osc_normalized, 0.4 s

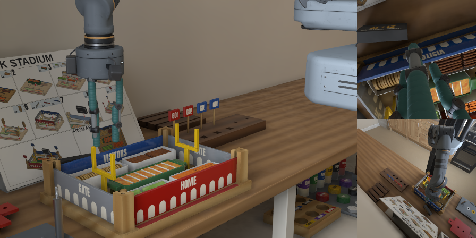R 581 280 107, 2 0 -100, 43 -90 1, 41. Base. Camera -331 953 456, 68 -68 -27, -71 -71 0

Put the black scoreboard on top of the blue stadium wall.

[0.246, 0.267, -0.090, 0.000, 0.032, -0.249, 0.24, 0.000, 0.000, 0.000]
